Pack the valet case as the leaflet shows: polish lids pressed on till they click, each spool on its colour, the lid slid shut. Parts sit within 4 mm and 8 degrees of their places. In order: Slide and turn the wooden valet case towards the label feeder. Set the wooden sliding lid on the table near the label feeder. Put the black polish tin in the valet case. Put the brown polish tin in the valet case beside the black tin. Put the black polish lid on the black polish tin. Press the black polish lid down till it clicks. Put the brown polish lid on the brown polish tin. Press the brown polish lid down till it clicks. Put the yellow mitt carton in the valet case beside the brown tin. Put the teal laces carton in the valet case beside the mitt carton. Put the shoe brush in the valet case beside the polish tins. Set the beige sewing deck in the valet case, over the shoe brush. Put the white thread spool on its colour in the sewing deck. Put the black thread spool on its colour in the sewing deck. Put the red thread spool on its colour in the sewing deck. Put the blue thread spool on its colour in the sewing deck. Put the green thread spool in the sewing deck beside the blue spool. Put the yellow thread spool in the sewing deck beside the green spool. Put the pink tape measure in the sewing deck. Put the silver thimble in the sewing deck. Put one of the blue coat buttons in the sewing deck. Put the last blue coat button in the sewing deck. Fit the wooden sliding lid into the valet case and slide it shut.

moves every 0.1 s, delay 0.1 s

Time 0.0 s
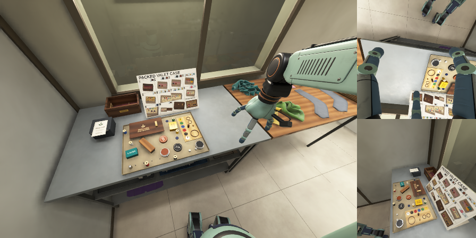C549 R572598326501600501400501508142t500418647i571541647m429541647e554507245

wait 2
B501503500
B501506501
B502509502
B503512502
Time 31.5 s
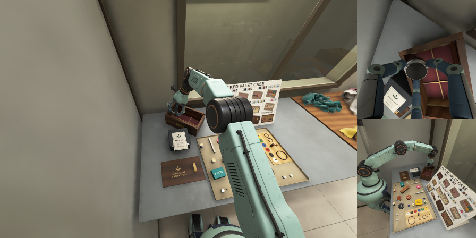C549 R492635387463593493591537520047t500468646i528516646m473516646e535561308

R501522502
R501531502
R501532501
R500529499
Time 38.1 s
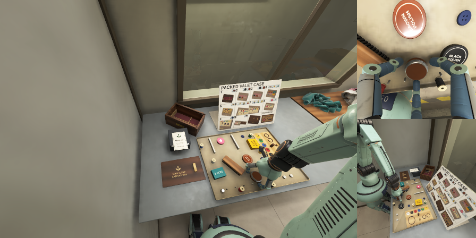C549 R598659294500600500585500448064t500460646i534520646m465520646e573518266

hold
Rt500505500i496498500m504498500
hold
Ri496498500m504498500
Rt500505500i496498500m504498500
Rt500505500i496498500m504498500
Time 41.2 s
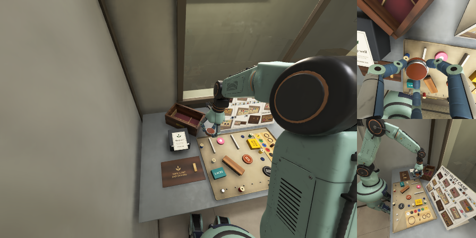C549 R541633347494599488598503479048t500469646i527516646m472516646e551523280

R462498536499493503500
R462498536499493503500
R463498536499494503500
R463498535499494503500
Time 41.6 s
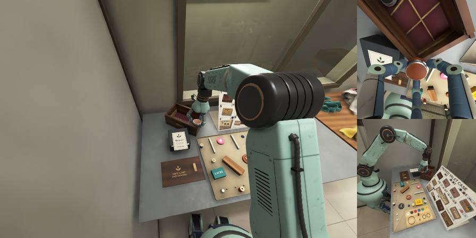C549 R524632363492599485599506490048t500469646i527516646m472516646e544535292

R464498534499493503500
R468500531499494502500
R474503525500496502500
R484507516500498502500
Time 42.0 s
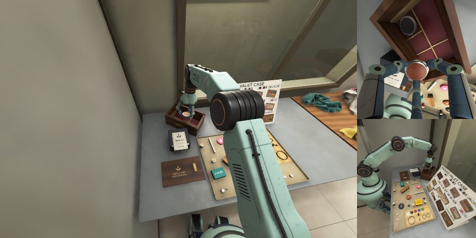C549 R509631377491598482600509499048t500469646i527516646m472516646e536553304

R493510507500499501500
R498507502
hold
hold
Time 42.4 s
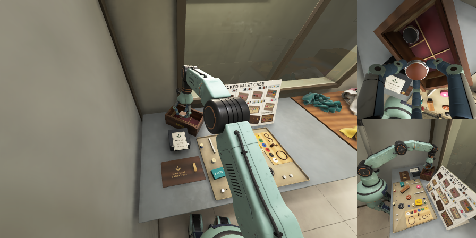C549 R505634380490598482599510501048t500469646i527516646m472516646e533562308

hold
hold
R500511500
R500522500
R500530501499499501500
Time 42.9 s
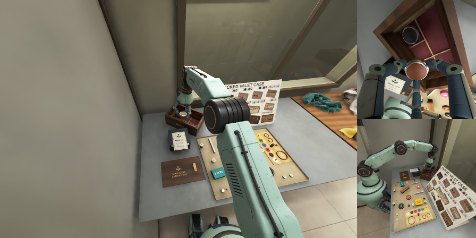C549 R505636380490598482599510500048t500469646i527516646m472516646e533562308

R500533501
R500530500
R500522500
R500515500
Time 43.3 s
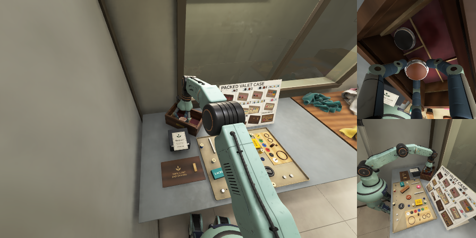C549 R505649380489598480599511501048t500469646i527516646m472516646e533568310

R500509500
R500505500m508493497
hold
hold
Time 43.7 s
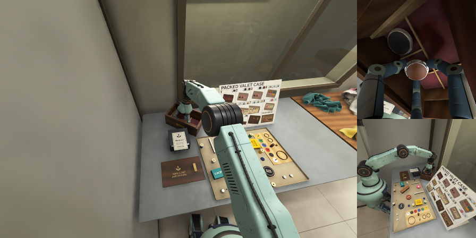C549 R505654380489598481599511501048t500469646i527516646m472516646e533570311

hold
Rt500504499i496498499m505497499
Rt500501500i500499500m501500500
Rt500498500i502501500m498501500
Rt500497500i503501500m497501500
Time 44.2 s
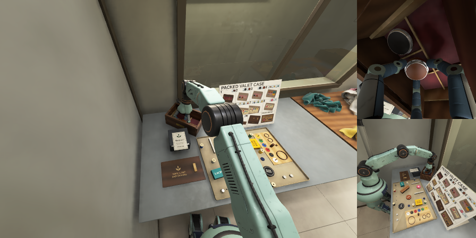C549 R505654380489598481599511501049t500468647i528516647m471517647e533570311

Ri502501500
Rm499500500
R500492500
R500478501
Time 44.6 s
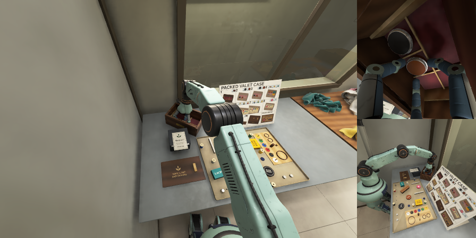C549 R505654380489598481599511501054t500465647i530517646m469517647e533570311

R500464501t500499500
R500453500m500501500
R509458494
R525477483500500499500
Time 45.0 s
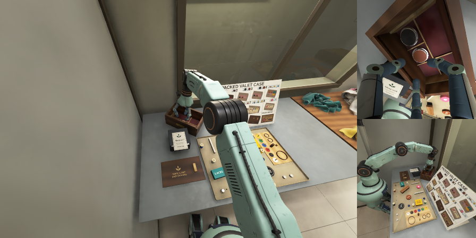C549 R506637380489598481599511501055t500464647i530517646m469517647e533564309

R537492473501500499500
R543499468502500499500
R544502467502500499500
R545502467502499498500
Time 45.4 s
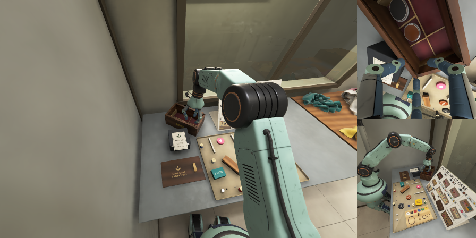C549 R522634368491598484600510502055t500464647i530517646m469518647e541545300

R545502468502499498500
R545502468502500499500
R545502467502500498500
R545502467
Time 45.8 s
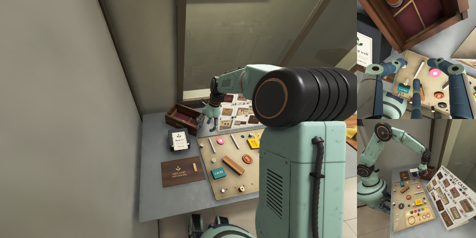C549 R543635354492599487600508503055t500464647i530517646m469518647e550531288

R544502468502499498500
R545503468
R543502469502500498500
R543502469502500498500
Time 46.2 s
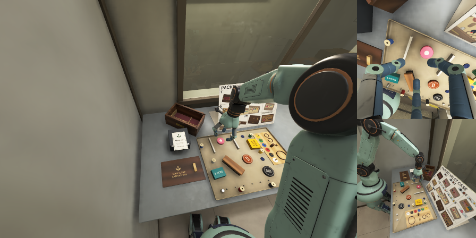C549 R562636340494599490600506504055t500464647i530517646m469518647e557522278

R544502468502500498500
R545503468502499498500
R544502468502499498500
R544502468
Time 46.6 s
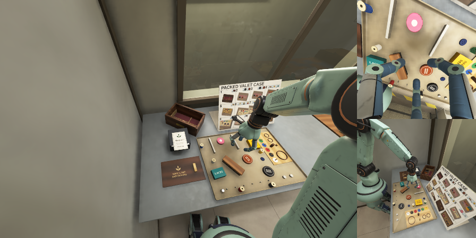C549 R582637326496600494600504505055t500464647i530517646m469518647e563517269

R544502468501500498500
R545503468502500498500
R544504469502500498500
R544506469502499498500
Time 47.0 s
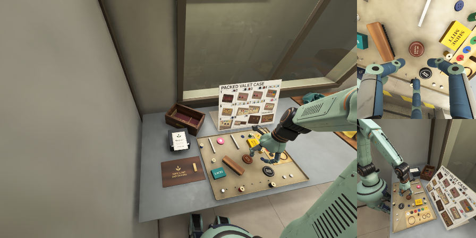C549 R602638311498600498600502505055t500464647i530517646m469518647e568515263

R538512473502499498500
R527523481
R517526489
R507522496
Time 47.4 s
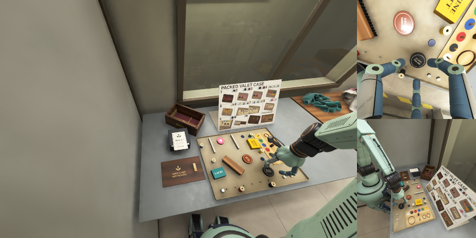C549 R617646301499600500600501506055t500464647i530517646m469518647e575516262

R501513499
R500505500
R500501500
hold
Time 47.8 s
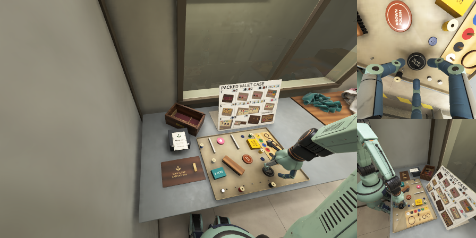C549 R618650300500600500600500506055t500464647i530517646m469518647e579519265

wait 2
R500507500t500496500i504503500m497502500
R500513500
R501516500
R500515500i502501500
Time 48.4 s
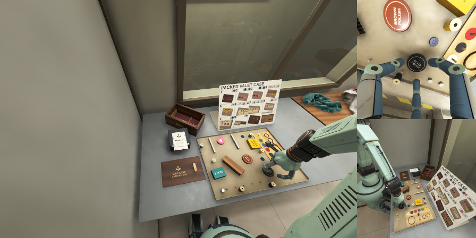C549 R618653300500600500600500506060t500462647i533519646m467519647e581520266

R500513500501501499500
R500510500
R500506500
hold
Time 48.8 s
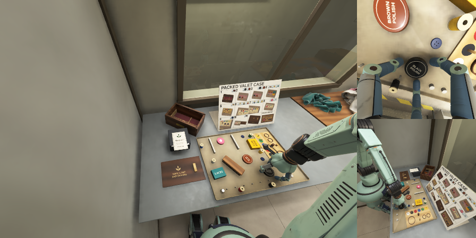C549 R618659300500600500600500505063t500460647i534520646m466520647e583523269

hold
Rt500505500i496497500m504497500
hold
Rt500505500
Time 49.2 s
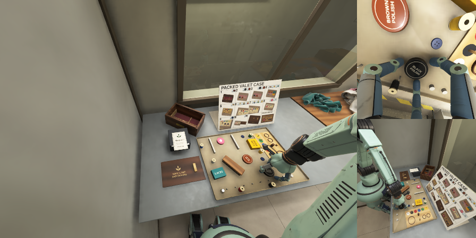C549 R618659300501600500600499505060t500463647i533519646m467519647e583523269

Rt500505500i496498500m504497500
Rt500505500i496498500m504498500
Rt500505500i496498500m504498500
Rt500501500i496498500m501499500
